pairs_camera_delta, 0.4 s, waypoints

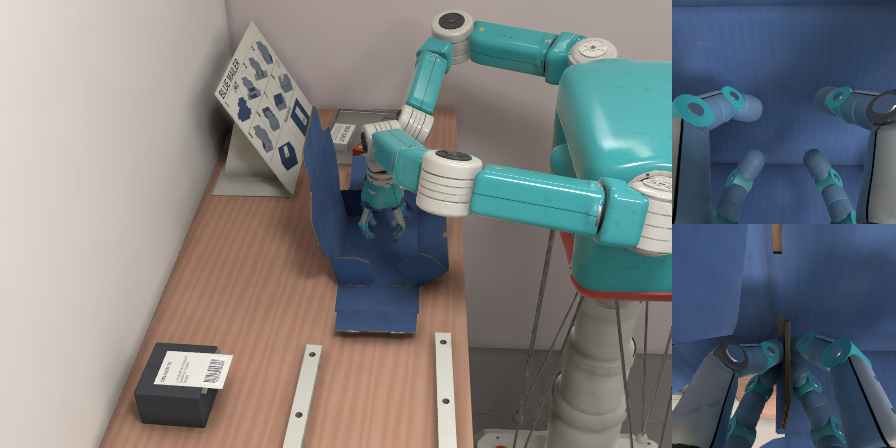R 75 -44 1784, -38 73 56, -71 16 -69, 0, tips 0 -7 122, 9 0 122, 0 7 122, -9 0 123. L 96 10 1673, 4 80 60, 64 45 -63, 51, tips 0 35 122, 28 0 120, 0 -29 121, -29 0 121. Base. Camera 1928, -4 -82 -58

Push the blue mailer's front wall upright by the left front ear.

R: position x=+0 y=+5 z=+3 rotation rx=-0.1 ry=+0.3 rz=-0.6 grip=-1 thumb thumb_x=+0 thumb_y=+10 thumb_z=-6 index index_x=-15 index_y=+0 index_z=-10 middle middle_x=+0 middle_y=-16 middle_z=-10 ring ring_x=+17 ring_y=+0 ring_z=-10 | L: position x=+9 y=-15 z=-25 rotation rx=+5.1 ry=+1.4 rz=+1.2 grip=+41 thumb thumb_x=+0 thumb_y=+18 thumb_z=+1 index index_x=+25 index_y=+0 index_z=+2 middle middle_x=+0 middle_y=-24 middle_z=+2 ring ring_x=-23 ring_y=+0 ring_z=+2
